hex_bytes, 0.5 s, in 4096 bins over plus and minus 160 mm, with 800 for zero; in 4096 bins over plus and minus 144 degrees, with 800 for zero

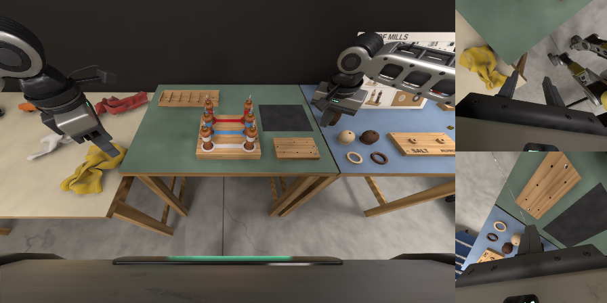R 313 347 358, 19 98 5, -78 12 61, 0. L -290 294 228, 0 100 0, 64 0 -77, 50. Base. Head 0 55. Camera 490, 0 82 57, 100 0 0

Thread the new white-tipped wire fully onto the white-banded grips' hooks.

9D3A6177A7C07BE4CFFFF8008008008008008008C3800800800800800
